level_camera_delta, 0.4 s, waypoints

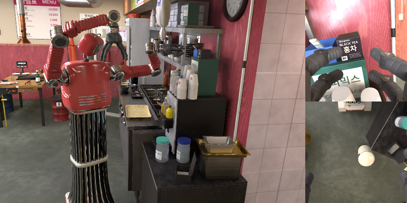R -222 187 1549, 0 100 0, 80 0 60, 126, tips 18 -74 147, 18 74 147, -18 74 147, -18 -74 147. L 222 155 1956, 99 2 11, 10 20 -97, 37, tips 18 27 147, 18 -27 147, -18 -27 147, -18 27 147. Camera 983, 1 28 96, 100 -3 0

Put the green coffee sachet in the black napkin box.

R500500500500500500500 L516468610478492496499t500500500i500500500m500500500r500500500
